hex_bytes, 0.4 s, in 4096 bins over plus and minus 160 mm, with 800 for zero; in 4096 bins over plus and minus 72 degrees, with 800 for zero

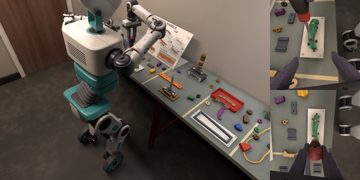R 5 687 1231, 0 100 0, -84 0 -55, 33. L -57 819 1271, 44 82 -36, -63 0 -78, 90. Base. Camera 889, 3 70 72, 100 -5 0

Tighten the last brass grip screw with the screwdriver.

8087E9801800800D48FFF8008008008008008004BC800800800
